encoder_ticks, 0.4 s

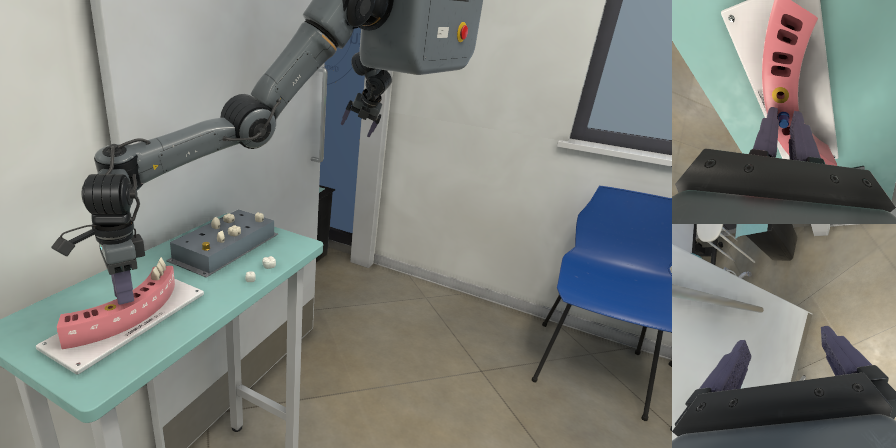R joints 85 35 -126 132 -84 -58 77, 360 -243 213, 51 -19 -84, -77 -54 -35, 94. L joints 17 33 80 48 57 -77 115, 121 778 80, 1 0 -100, 96 -28 1, 19. Torso joints 646. Base. Camera -683 1121 618, 57 -70 -42, -76 -65 6
3015,2451,611,3554,1096,1389,2921,94,2239,2419,2963,2594,2697,1176,3362,19,646,0,0,2048

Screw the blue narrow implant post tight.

3015,2450,611,3554,1096,1389,2922,94,2243,2424,2962,2586,2706,1182,3376,0,646,0,0,2048
